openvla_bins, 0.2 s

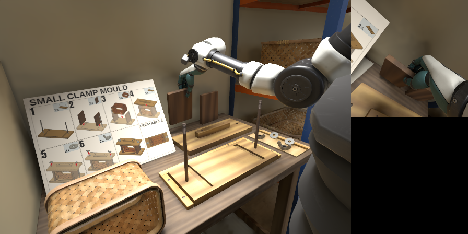R 48 -102 789, -3 87 50, -58 -42 70, 12, tips 18 38 125, 23 65 123, 4 63 120, -12 65 122, -27 83 109. Base. Camera 379, -6 -93 -36

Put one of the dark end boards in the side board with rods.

139 126 115 125 101 116 0 128 128 128 128 128 128 128 128 128 128 128 128 128 128 128 128 128 128
